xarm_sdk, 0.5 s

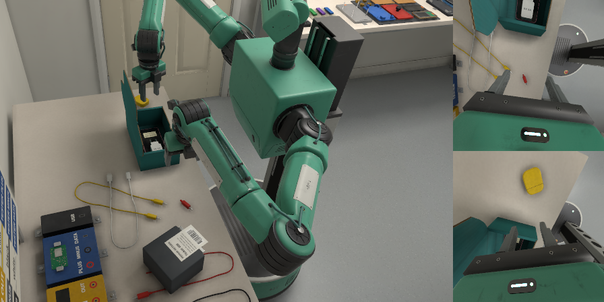R 416 -224 104, 0 0 -100, -89 -45 0, 49. L 412 155 158, -1 -24 -97, -100 0 1, 78. Base. Camera 672 892 979, -34 -63 -70, -92 36 12
right.set_servo_cartesian([416.2, -223.9, 104.5, 179.8, 0.0, -63.3])
right.set_gripper_position(377)
left.set_servo_cartesian([412.0, 155.0, 158.4, 179.5, -13.9, -89.9])
left.set_gripper_position(605)
base.move(0.0, 0.0, 0.0)

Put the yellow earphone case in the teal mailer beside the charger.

right.set_servo_cartesian([428.7, -313.8, 84.4, 179.6, -0.1, -53.2])
left.set_servo_cartesian([411.9, 154.4, 158.2, 179.5, -13.8, -89.9])
